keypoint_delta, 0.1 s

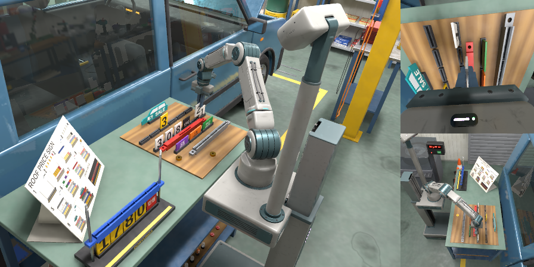R 84 930 1633, -4 100 -5, 84 0 -54, 5. Base. Camera 1905, 5 56 82, 100 -9 0

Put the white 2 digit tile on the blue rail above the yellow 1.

R497470453504500496496500502 B500500500
